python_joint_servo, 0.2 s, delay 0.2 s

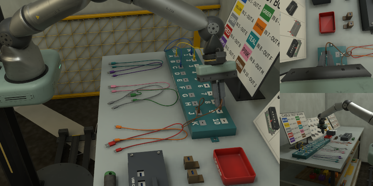R joints 18 58 -2 58 -25 55 83, 702 -314 113, 7 -42 -91, -100 -3 -7, 5. Torso joints 565. Camera 432 -1041 656, 3 83 -55, 100 -7 -5
arm.servo_j([0.313, 1.009, -0.034, 1.006, -0.438, 0.954, 1.457])
arm.gripper.move(0.005)
torso.move(0.565)

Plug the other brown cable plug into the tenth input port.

arm.servo_j([0.273, 1.102, -0.076, 0.957, -0.442, 0.870, 1.569])
arm.gripper.move(0.000)
